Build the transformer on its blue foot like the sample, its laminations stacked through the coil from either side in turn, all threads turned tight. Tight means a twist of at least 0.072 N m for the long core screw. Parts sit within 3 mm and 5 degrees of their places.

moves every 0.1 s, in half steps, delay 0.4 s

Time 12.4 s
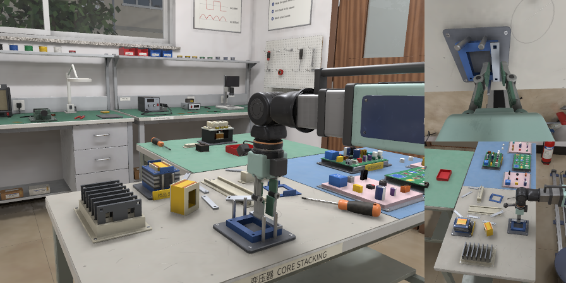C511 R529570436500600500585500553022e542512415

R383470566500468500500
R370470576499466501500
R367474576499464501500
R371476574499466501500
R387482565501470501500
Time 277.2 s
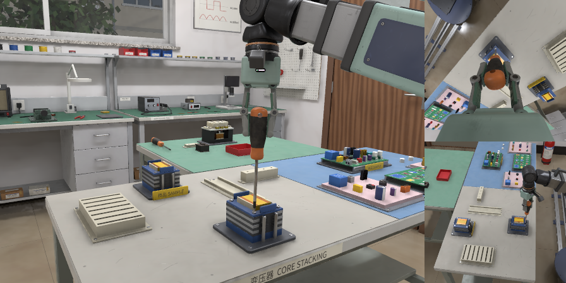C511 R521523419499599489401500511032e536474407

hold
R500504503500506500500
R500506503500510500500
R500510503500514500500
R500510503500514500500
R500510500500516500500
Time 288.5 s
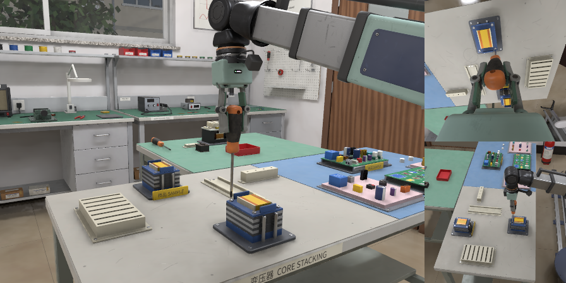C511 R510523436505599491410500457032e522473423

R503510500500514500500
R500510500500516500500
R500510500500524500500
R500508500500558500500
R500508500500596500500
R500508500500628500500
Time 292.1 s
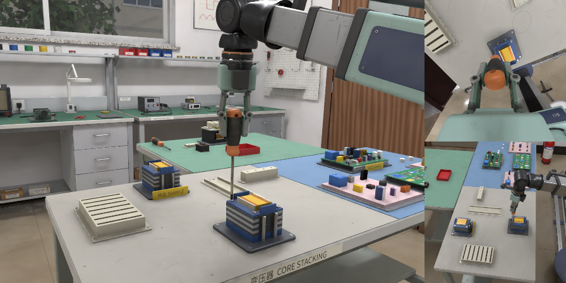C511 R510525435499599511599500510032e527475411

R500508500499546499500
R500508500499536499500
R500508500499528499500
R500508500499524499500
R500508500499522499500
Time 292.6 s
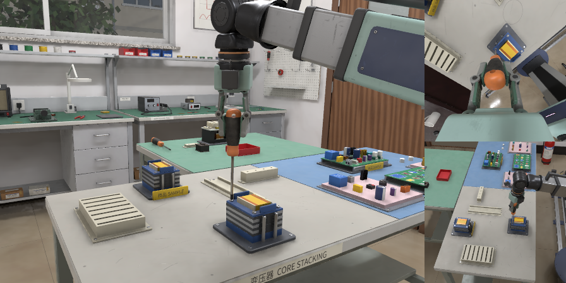C511 R510525435503599511596500473032e524475412

R501508499499522499500
R501508499500522500500
R501508499500522500500
R500508500499522499500
R500508500499522499500
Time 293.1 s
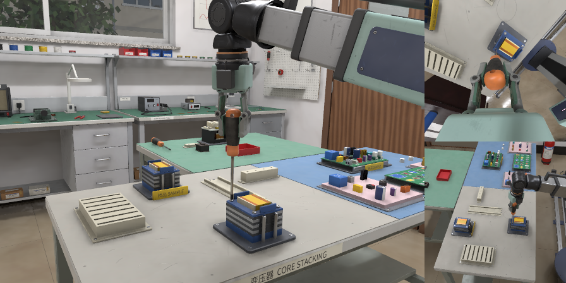C511 R510525435505599510590500457032e523475412

R500508500499522499500
R500508500497522500500
R500508500497522500500
R500508500497522500500
R500508500499522499500
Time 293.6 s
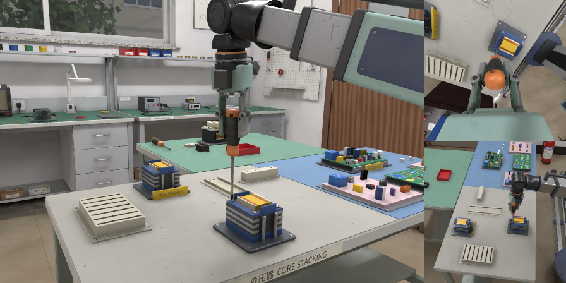C511 R510525435506599510584500446032e523475412

R500508500499522499500
R500508500499522499500
R501508499500522500500
R501508499500522500500
R500508500499522501500
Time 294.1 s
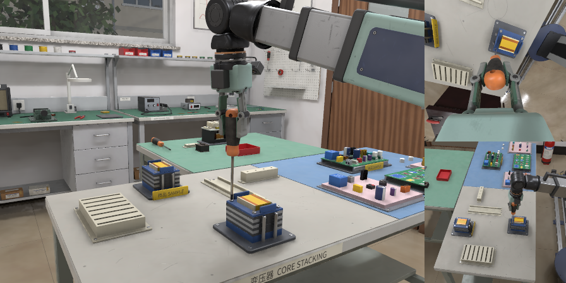C511 R510525436507599509577500436032e522475413

R500508500497522500500
R500508500497522500500
R500508500499522499500
R500508500499524499500
R500500500500496500500
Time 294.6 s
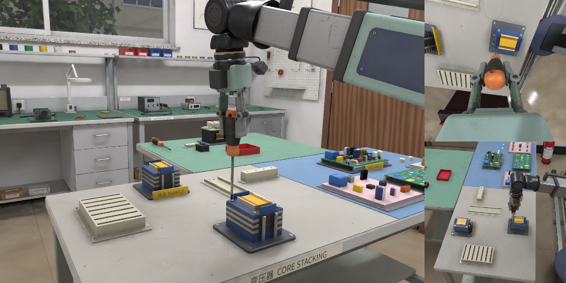C511 R510525435508599508568501427032e521475413

hold
R500500500
hold
hold
R500500500500496500500
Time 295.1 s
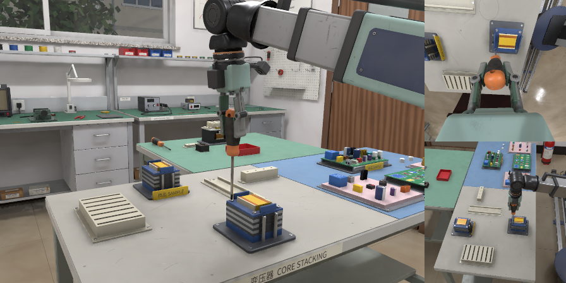C511 R509525436508599507562500422032e521475414

R500500500499492499500
R501496499497490500500
R501490499499486501500
R501482499499454501500
R501478499500416500500
R504478499500386500500
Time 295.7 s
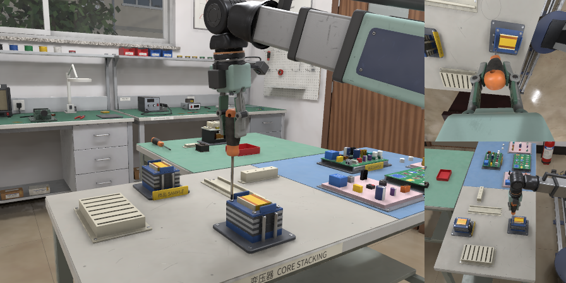C511 R510525436508599507566500425032e521475414

R509482497500372500500
R517486495500368500500
R527492491500366500500
R538496488500366500500
R547498485500366500500
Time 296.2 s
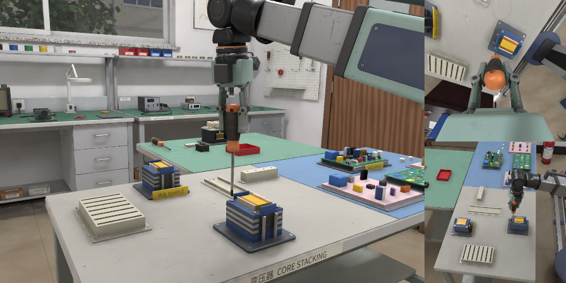C511 R510522435505599509589500454032e523472413

R551500484500366500500
R555500483500366500500
R558500483500364500500
R558500483500364500500
R557500484500364500500
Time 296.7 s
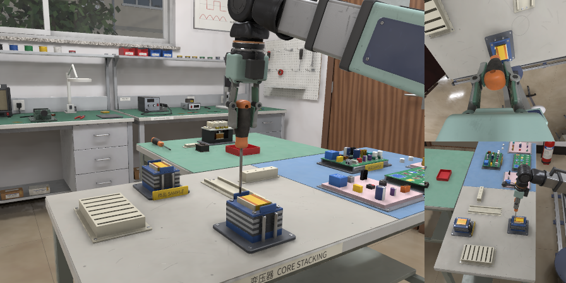C511 R515520433495600509590500543032e533471410

R553500485500366500500
R545500487500366500500
R538502488500366500500
R528506492500364500500
R518510496500364500500
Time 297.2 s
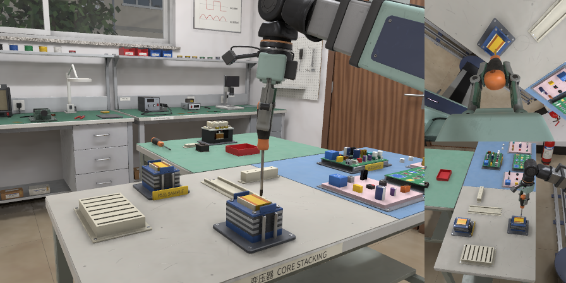C511 R527520430490599501519501598032e545472410

R509514497500364500500
R503516500500372500500
R500512500500408500500
R499506501500448500500
hold
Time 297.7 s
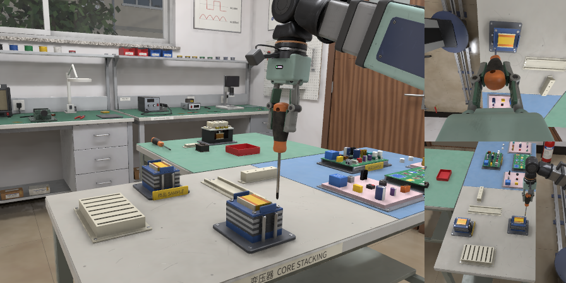C511 R534521428493599493433501574032e550472412

R500500500
R500500500499498501500
hold
hold
hold
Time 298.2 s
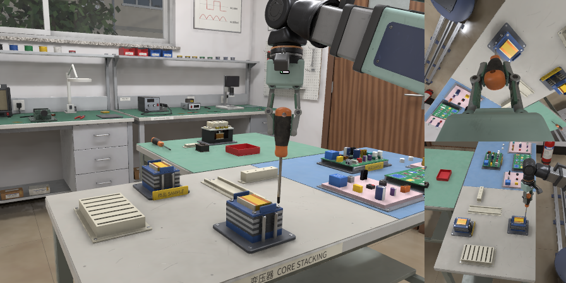C511 R534523428498599490403501524032e548474413

R500504497500504500500
R501506496500510500500
R501510496500512500500
R501510496501514501500
R501510499501516501500
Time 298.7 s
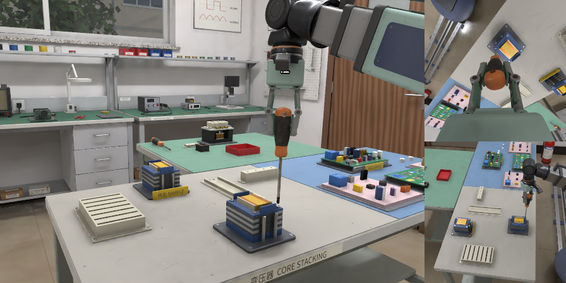C511 R534523428498599489403500523032e548474414

R500510500500524500500
R500512500500556500500
R500512500501590499500
R500512497501618499500
R500512497501632499500
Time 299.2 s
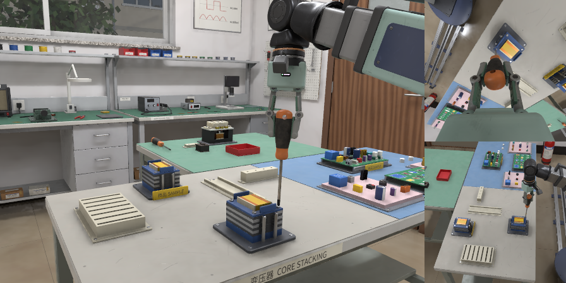C511 R535524427496599490405500532032e549475413

R501512499500636500500
R501512499500638500500
R501512499499638499500
R500512497500638497500
R500512497500638497500
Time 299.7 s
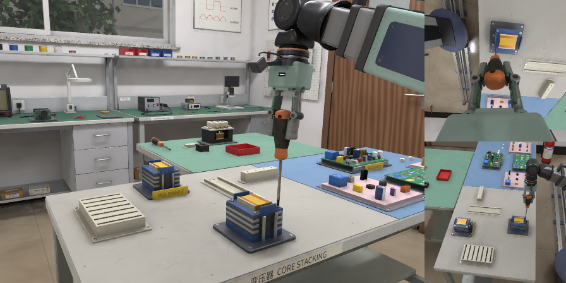C511 R534524427491599494444500583032e551475410

R497510497499638499500
R499508499497636500500
R499506499497636500500
R499506499497636500500
R500500500500492500500
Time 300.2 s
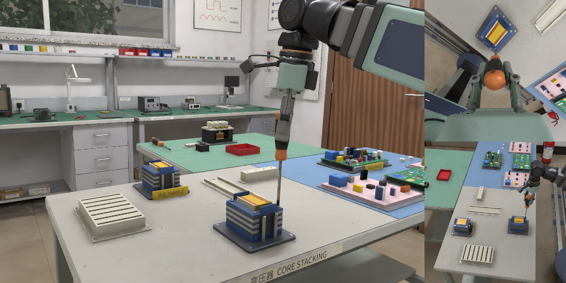C511 R534525426490599505535499594032e553476404

hold
hold
hold
hold
hold
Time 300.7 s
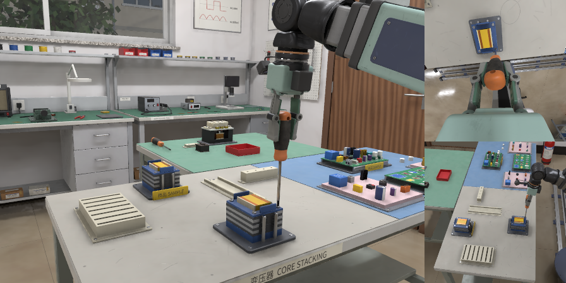C511 R534525426495599510587500550031e550476401

R500504500500514500500
R499506499499532499500
R499506499499548499500
R499508499499554499500
R500508500497558500500
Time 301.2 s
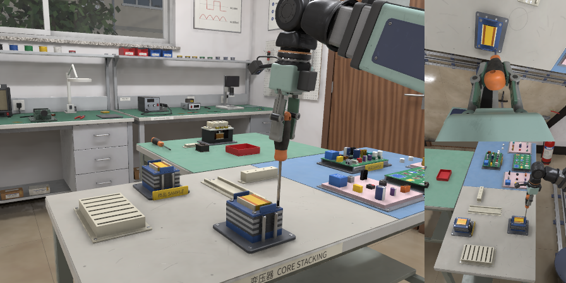C511 R534525426492599508571500570031e552476402

R500508500499558501500
R500508500497560500500
R500508500499558499500
R500508500499548499500
R500508500499538499500
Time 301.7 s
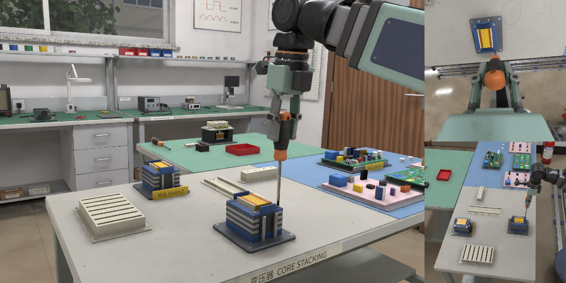C511 R534525426495599510589500545031e550476401

R501508499500528500500
R501508499499524499500
R501508499499524499500
R500508500497524500500
R500508500497524500500
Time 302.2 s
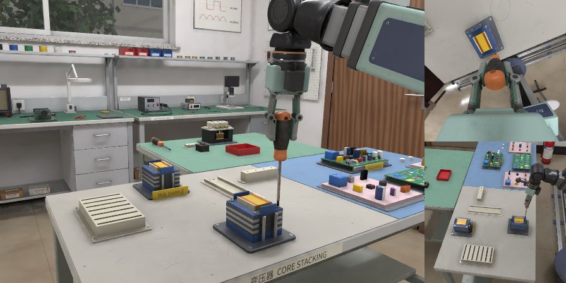C511 R534525426499599511599500515032e548476401

R500508500497522500500
R500500500500496500500
hold
hold
hold
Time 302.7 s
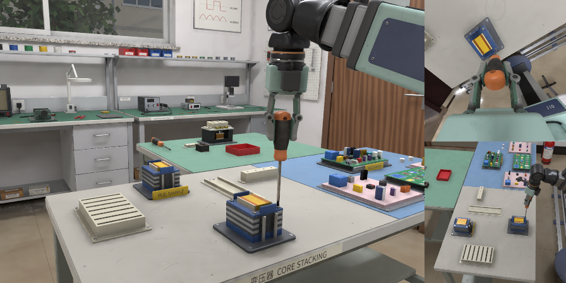C511 R534525426500599511600500501032e548476401

hold
R500500500500496500500
R501500499499492499500
R503496500499490499500
R503490500
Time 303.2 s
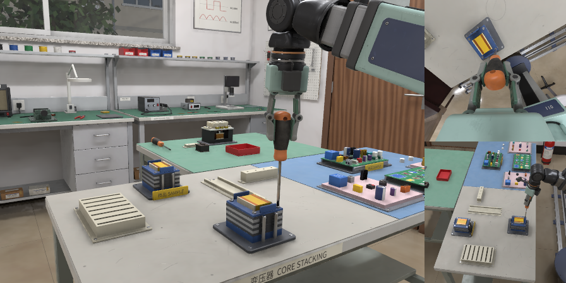C511 R534525426500599511600500504031e548476401

R503476500497496500500
R504462501497500500500
R510460507496506507500
R522468515491516514500
R539484523485528525500
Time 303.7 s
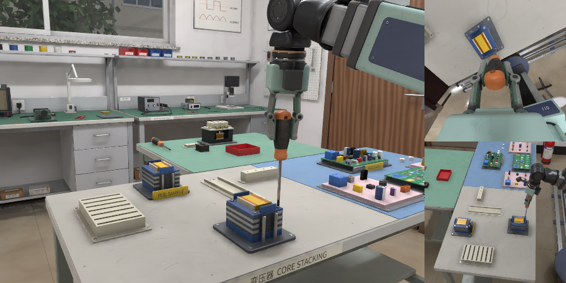C511 R534524426499599511600500509031e548476401

R555500531478542538500
R569518539471554548500
R580534545468564556500
R588548554464570560500
R594558557464574563500
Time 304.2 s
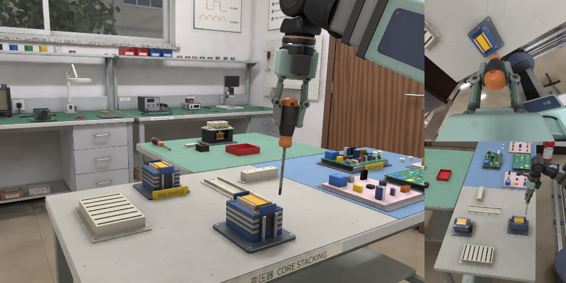C511 R538518429491599505600509499031e553471405

R597566560462576564500
R598574558461576566500
R597580560461576566500
R597586560461576566500
R594590560462576564500
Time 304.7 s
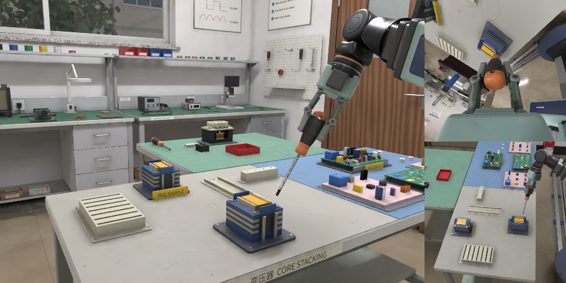C511 R555526438452588496578540452031e582481416

R591594557462576564500
R588598554462574564500
R584600552462574564500
R577598548462572562500
R570596544464568557500
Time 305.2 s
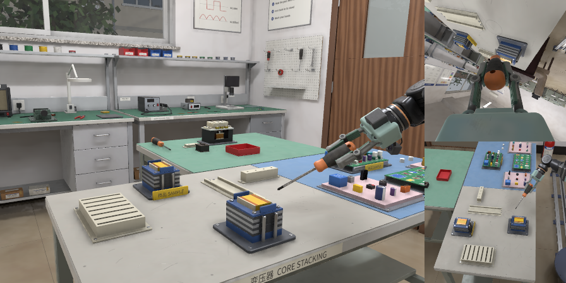C511 R574543450418557511519545413031e614507419

R559590535469558549500
R546582528475546538500
R532570519483530525500
R520558512490518515500
R510548504
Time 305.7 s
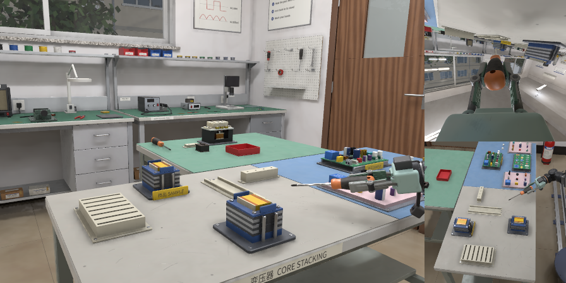C511 R590563460414525544459516410031e631538413

R504538501
R500524500
R500512500
hold
hold
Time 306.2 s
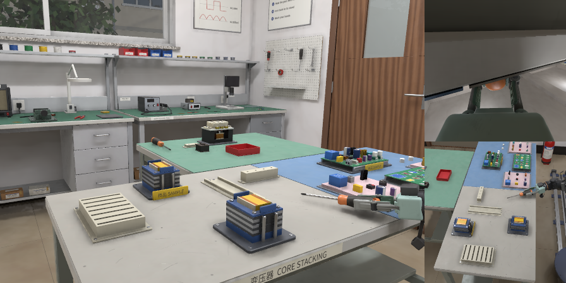C511 R595576463420517557442500418031e633554410

hold
R500500500500500500518
hold
hold
hold
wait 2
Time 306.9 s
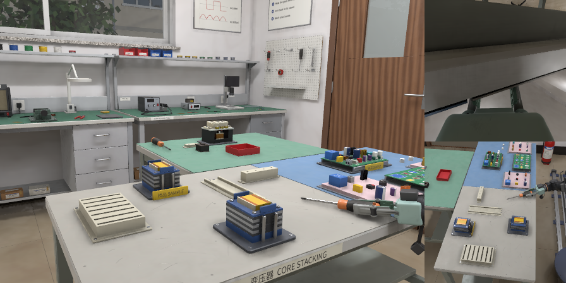C511 R595578463420517557442500418031e633557410

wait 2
R513490490
R526478483
R530460479
R523444483
R507422496
